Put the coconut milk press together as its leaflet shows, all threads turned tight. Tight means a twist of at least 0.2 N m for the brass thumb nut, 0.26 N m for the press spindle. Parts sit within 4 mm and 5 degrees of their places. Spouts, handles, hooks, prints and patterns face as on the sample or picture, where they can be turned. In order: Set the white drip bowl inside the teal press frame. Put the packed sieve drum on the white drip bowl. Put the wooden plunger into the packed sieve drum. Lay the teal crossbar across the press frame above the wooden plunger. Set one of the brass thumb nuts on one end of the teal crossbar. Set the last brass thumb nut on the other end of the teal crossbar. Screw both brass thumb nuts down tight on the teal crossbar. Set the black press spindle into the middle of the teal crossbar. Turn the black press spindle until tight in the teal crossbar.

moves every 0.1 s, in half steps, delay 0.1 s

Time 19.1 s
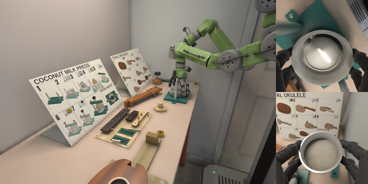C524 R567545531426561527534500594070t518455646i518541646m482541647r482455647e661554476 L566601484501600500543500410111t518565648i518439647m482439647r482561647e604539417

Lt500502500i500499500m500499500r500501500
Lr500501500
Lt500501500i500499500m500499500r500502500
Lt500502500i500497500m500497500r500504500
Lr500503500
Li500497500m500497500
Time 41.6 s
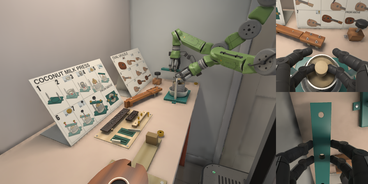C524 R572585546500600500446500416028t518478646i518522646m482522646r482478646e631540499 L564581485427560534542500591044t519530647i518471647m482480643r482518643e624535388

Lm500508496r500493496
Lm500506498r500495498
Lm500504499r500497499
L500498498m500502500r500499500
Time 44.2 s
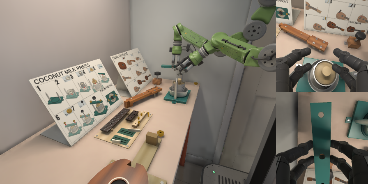C524 R571572534500600500485500401028t518478646i518522646m482522646r482478646e632536494 L557565479433568530530487595040t519528647i518472647m482473647r482528646e623530387

R494442410500426500500 L395498479513478475500t500495500i500505500m500505500r500495500e468486541
R493454404500424498500e518444457 L395500475511478474500t500495500i500505500m500505500r500495500
R493468398500424498500e522444455 L397500467511476474500t500498499i500503499m500504499r500497499
R493484396498426500500e526454457 L402504457511474474500t500494498i500510497m500510497r500491497
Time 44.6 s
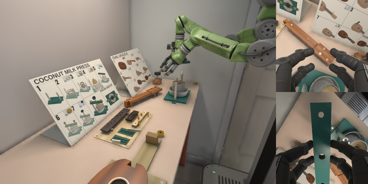C524 R569562514500600501541501409028t518478646i518522646m482522646r482478646e636525484 L534566474443578526510475596029t519522646i518478646m482478647r482522646e615527395

R493498396498426500500e522470463 L408504450509474476500t500499500i500501500m500501500r500499500
R493512400500428500500e516490467 L413506442509474476500t500495499i500507498m500507498r500493498
R494520410500436500500 L421510432509472476500t500502502i500497502m500496502r500503502
R495522428498448500500 L432514423507472476500t500502501
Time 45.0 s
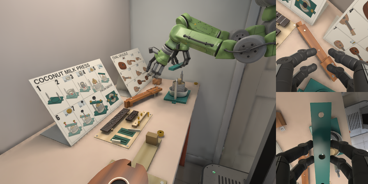C524 R567564493500600501581501442028t518478646i518522646m482522646r482478646e640522477 L515568461454586522485468594020t519519646i518483645m482483645r482517645e603524399

R498518452498464500500 L446516415505472478500
R499510472498478500500 L460520410503472478500m500498500
R503504488 L476526405503472478500
L491528401503470480500
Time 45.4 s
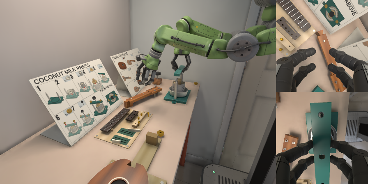C524 R567568486500600500591500459028t518478646i518522646m482522646r482478646e641523475 L505573442465592517460469587026t519521647i518479647m482479647r482521647e596523396

L501530400501470480500
L511532400501470480500
L521534403499470480500
L526536405497468480500
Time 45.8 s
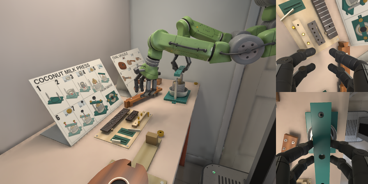C524 R567568486500600500591500458028t518478646i518522646m482522646r482478646e641523475 L507581420477597511438476574026t519521647i518479647m482479647r482521647e596524390

L532538407497468480500
L540540410497468480500
L544540412495470482500e511500480
L546538418495470482500
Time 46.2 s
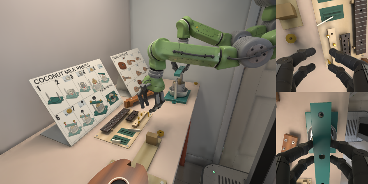C524 R567568486500600500591500458028t518478646i518522646m482522646r482478646e641523475 L515590400489599505419488557026t519521647i518479647m482479647r482521647e599525385

Rt500512496m500481492 L546536426495472484500
L537530442495478488500
L526520459494484490500
L515510477496490494500
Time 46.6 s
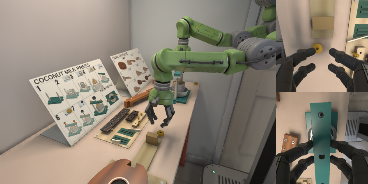C524 R567567485500600500591500458028t518478646i518522646m482522646r482478646e641523475 L523596386499600501410498543026t519521647i518479647m482479647r482521647e601526382

L508504490
hold
hold
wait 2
L502498502
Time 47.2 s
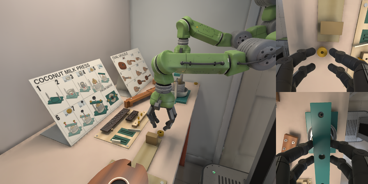C524 R567567486500600500591500458028t518478646i518522646m482522646r482478646e641523475 L524597385500600501409500541026t519521647i518479647m482479647r482521647e601526382

hold
L504498502
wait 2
L502498500
R504500500
R504506500500500502500
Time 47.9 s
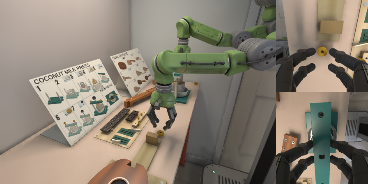C524 R567568486500600500591500458028t518478646i518522646m482522646r482478646e641524475 L524597386500600501409500541026t519521647i518479647m482479647r482521647e601526382

R504510500
R504508500
R504508502
R502508502
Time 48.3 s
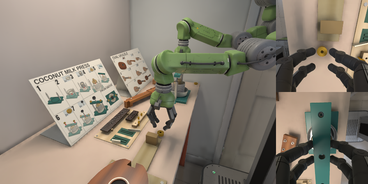C524 R567570486500600500591500458028t518478646i518522646m482522646r482478646e642525475 L524597386500600501409500541026t519521647i518479647m482479647r482521647e601526382

R502510500
R502510498
R502508500
R502508500
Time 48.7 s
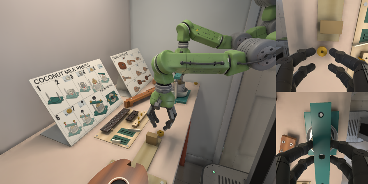C524 R567572486500600500591500458028t518478646i518522646m482522646r482478646e642527475 L524597386500600501409500541026t519521647i518479647m482479647r482521647e601526382

R502508500
R502508500
R504508500
R504510500
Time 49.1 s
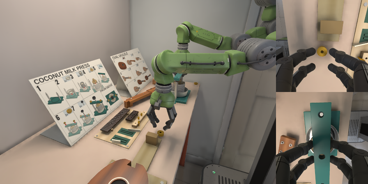C524 R567575486500600500591500458028t518478646i518522646m482522646r482478646e642528475 L524597386500600501409500541026t519521647i518479647m482479647r482521647e601526382

R504510500
R502508500
hold
hold
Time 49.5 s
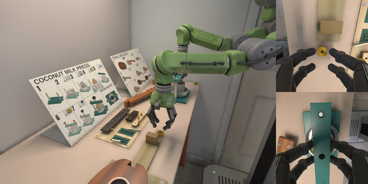C524 R567577486500600500591500458028t518478646i518522646m482522646r482478646e642529475 L524597386500600501409500541026t519521647i518479647m482479647r482521647e601526382

Rt500511496i500483494m500483494r500517494
Rt500505499i500492498m500492498r500508498
Rt500499500i500500501m500501500r500500501
Rt500499500i500501500r500499500
R502500500t500499500i500501500m500501500r500499500
Ri500501499r500499499
Rr500500499
Rt500497500i500503500m500503500r500497500
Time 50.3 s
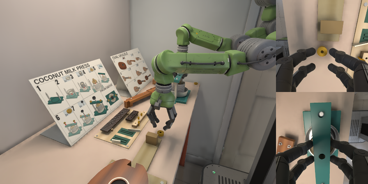C524 R567577486500600500591500458033t518476646i518524646m482524646r482475646e642529475 L524597386500600501409500541026t519521647i518479647m482479647r482521647e601526382

Ri500503500m500504500r500497500
hold
R504498500t500498500i500502500r500498500
Rm500501500
Ri500502500m500501500
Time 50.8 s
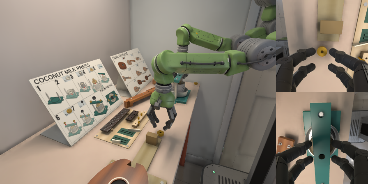C524 R567577486500600500591500458040t518472646i518528646m482528646r482472646e643529475 L524597386500600501409500541026t519521647i518479647m482479647r482521647e601526382

R502494500t500498500m500502500r500498500
R502486500
R504472500502500500500
R508458498
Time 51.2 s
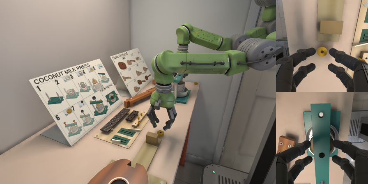C524 R567574486499600500591501458043t518470647i518529646m482529646r482470646e642527475 L524597386500600501409500541026t519521647i518479647m482479647r482521647e601526382

R520454497506498498500
R536460496512498497500t500499500i500502500m500501500r500499500
R556482497518496495500
R572506499524494493500
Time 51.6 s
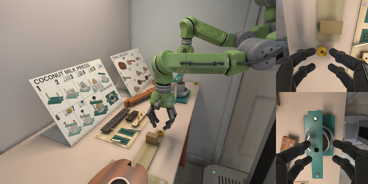C524 R574567485501600509592503460045t518469647i518530646m482530646r482470646e648524473 L524597386500600501409500541026t519521647i518479647m482479647r482521647e601526382

R580524510528494491500
R579534522531494489500
R570538537531494489500
R562540551533494490500
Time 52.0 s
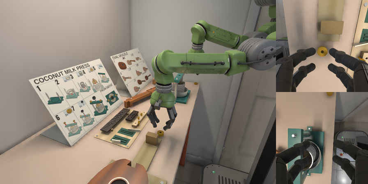C524 R591573490506595531594505465046t518469647i518531646m482530646r482470646e663526471 L524597385500600501409500541026t519521647i518479647m482479647r482521647e601526382

R553542561533492490500
R545542568531492489500
R539540574531494489500
R536538576531496489500
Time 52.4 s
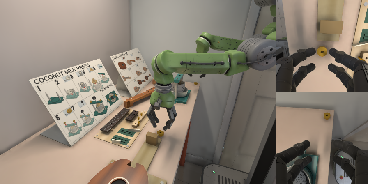C524 R601582506511585552596505471046t518469647i518531646m482530646r482470646e671530471 L524597386500600501409500541026t519521647i518479647m482479647r482521647e601526382

R534538576531494487500
R534540576531494487500 L502498500
R535538568529494489500
R533532558526496491500
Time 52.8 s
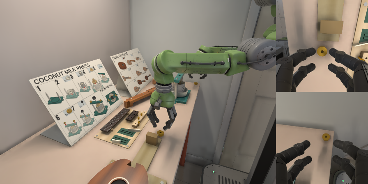C524 R608590522516570569597501476046t518469647i518531646m482530646r482470646e674535471 L524597386500600501409500541026t519521647i518479647m482479647r482521647e601526382

R528524543520498495500
R521516527512498497500
R511508513506498498500
hold
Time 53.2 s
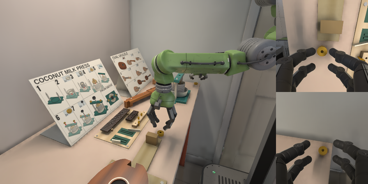C524 R612593529517562577597500478046t518469647i518531646m482530646r482470646e676537470 L524597386500600501409500541026t519521647i518479647m482479647r482521647e601526382

hold
R504508506
R505520514 L502500500
R509534524502500498500 L502514500
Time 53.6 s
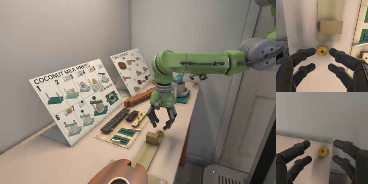C524 R613596531517562577597501478046t518469647i518531646m482530646r482470646e675537470 L524597386500600501409500541026t519521647i518479647m482479647r482521647e601526382

R510542533 L502530500
R511540529 L502544500
R507532522 L502550500
R505518514 L502536498498500500500
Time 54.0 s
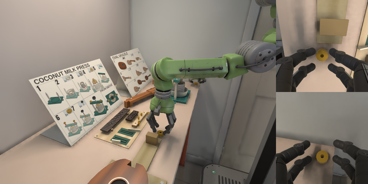C524 R614604537518561577597500478046t518469647i518531646m482530646r482470646e673540469 L524606386500600500409500541026t519521647i518479647m482479647r482521647e600529382

R506508506 L504518498
L502506500
R502500500
hold
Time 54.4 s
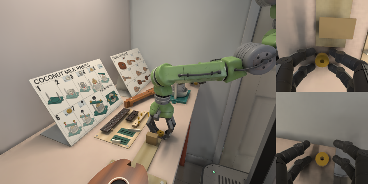C524 R615605538518561577598500478046t518469647i518531646m482530646r482470646e673540469 L524609386500600500409500541026t519521647i518479647m482479647r482521647e599530383

Rt500503500i500498500m500498500r500502500 Lt500497500i500503500m500503500r500497500
Rt500508500i500493500m500492500r500507500 Lt500495500i500506500m500505500r500495500
Rt500512500i500489500m500489500r500511500 Lt500495500r500495500
Rt500512500i500489500m500489500r500511500 Lt500495500i500506500m500505500r500495500
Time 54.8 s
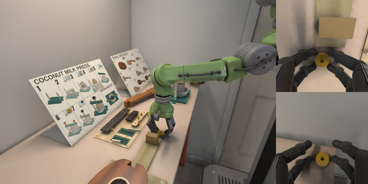C524 R614605538518561577598500478032t518477647i518525646m482524646r482475646e673540469 L524609386500600500409500541017t519517647i518484647m482482647r482517647e599530383

Rt500510500i500489500m500489500r500511500 Lt500495500i500506500m500505500r500495500
Rt500505500i500496500m500499500r500500501 Lt500495500i500506500m500505500r500495500
Rt500503500i500496501m500501500r500498500 Lt500495500i500506500m500505500r500495500
Ri500499500m500495499r500504499 Lt500495500i500506500m500505500r500495500
